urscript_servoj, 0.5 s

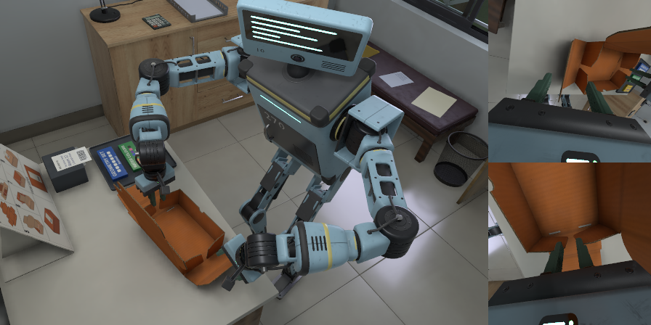R joints 116 25 -99 85 91 -82 -30, 551 -117 78, 0 0 -100, 100 -1 0, 25. L joints 116 50 -95 89 113 -69 34, 554 225 129, 1 -47 -88, 0 -88 47, 66. Torso joints 418. Base. Camera 955 610 1081, -52 -48 -71, -73 68 8
servoj([2.0200, 0.4335, -1.7192, 1.4795, 1.5901, -1.4302, -0.5212]) # right
rq_move(197) # right
servoj([2.0326, 0.8788, -1.6554, 1.5544, 1.9797, -1.2004, 0.5931]) # left
rq_move(102) # left
set_torso([0.418])
set_base([0.000, 0.000, 0.0000])

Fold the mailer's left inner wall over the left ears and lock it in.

servoj([1.9962, 0.4274, -1.7295, 1.4592, 1.5820, -1.4100, -0.5361]) # right
rq_move(191) # right
servoj([1.7468, 0.9431, -1.5424, 1.3905, 2.2581, -1.0818, 0.1720]) # left
set_base([0.000, 0.000, 0.0001])
